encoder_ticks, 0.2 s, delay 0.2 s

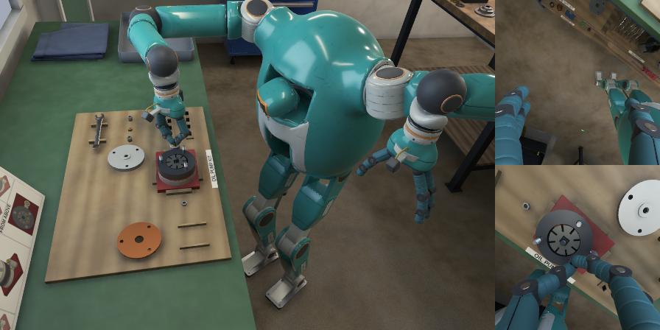R joints 83 56 -58 112 94 -97 150, 408 -133 125, -6 3 -100, 24 -97 -4, 9, tips 0 -10 143, 12 0 142, -12 31 146. L joints 95 128 -61 134 -57 96 -59, 233 399 265, 1 0 -100, 0 -100 0, 126, tips 0 75 145, 12 -74 147, -12 -74 147. Torso joints 471. Base. Camera 825 577 822, -51 -51 -69, -75 65 7
2998,2682,1388,3326,3113,942,3758,9,0,-10,143,12,0,142,-12,31,146,3126,3509,1355,3567,1395,3144,1382,126,0,75,145,12,-74,147,-12,-74,147,471,0,0,2048

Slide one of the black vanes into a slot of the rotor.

2973,2666,1368,3321,3077,964,3756,0,0,-6,142,12,-8,137,-12,31,146,3126,3509,1355,3567,1395,3144,1381,126,0,75,145,12,-74,147,-12,-74,147,471,0,0,2048
